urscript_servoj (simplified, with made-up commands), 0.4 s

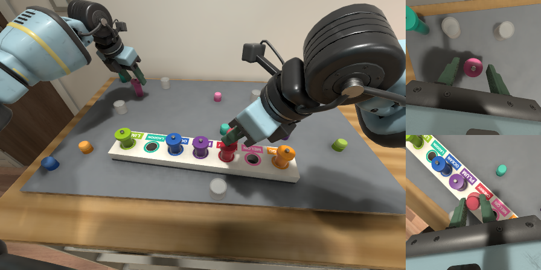R joints 124 29 -73 118 -96 79 32, 465 -5 120, 26 43 -87, 84 -54 -2, 26. L joints 121 39 -72 60 -102 82 6, 722 344 78, 36 -9 -93, -23 -97 0, 55. Torso joints 327. Base. Head 10 46. Camera 219 14 368, 68 12 -72, 17 -98 0
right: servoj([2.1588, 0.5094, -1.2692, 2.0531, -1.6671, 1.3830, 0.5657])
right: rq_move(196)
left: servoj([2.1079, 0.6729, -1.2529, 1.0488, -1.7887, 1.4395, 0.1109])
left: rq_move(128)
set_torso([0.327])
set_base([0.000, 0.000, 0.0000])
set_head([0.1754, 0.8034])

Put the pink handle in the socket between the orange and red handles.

right: servoj([2.1391, 0.4981, -1.2860, 2.0491, -1.6986, 1.3684, 0.5698])
right: rq_move(255)
left: servoj([2.0922, 0.6787, -1.2545, 1.0602, -1.7917, 1.4257, 0.1153])
left: rq_move(240)
set_head([0.1748, 0.8009])
